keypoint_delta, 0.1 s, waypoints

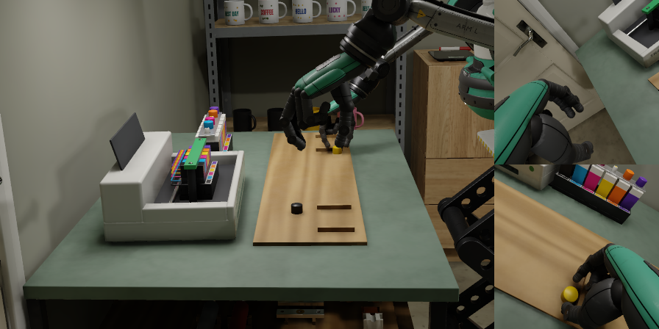R 212 491 1767, -1 97 -25, -100 1 6, 19, tips 15 23 124, 15 70 125, 6 43 74, -10 40 66, -22 39 59. L 99 281 1032, 0 100 0, 100 0 -9, 43, tips 15 -18 125, 24 -76 125, 6 -76 125, -10 -40 66, -21 -39 59. Base. Camera 528, -1 29 96, 100 4 0

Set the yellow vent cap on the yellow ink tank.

R501508500492501501507501500t500505500i500493500m500500499r500500500l500500499 L500499499495500502504500500t500500500i499500500m500499500r500500500l500500500 B501500500
